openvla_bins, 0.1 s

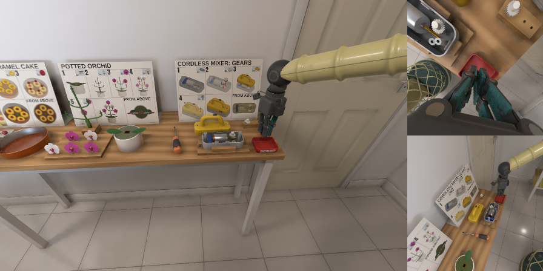R 252 -23 723, -1 79 61, 91 -24 33, 6. Camera 516, 0 -79 -61

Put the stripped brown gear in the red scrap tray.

130 129 129 128 128 128 9
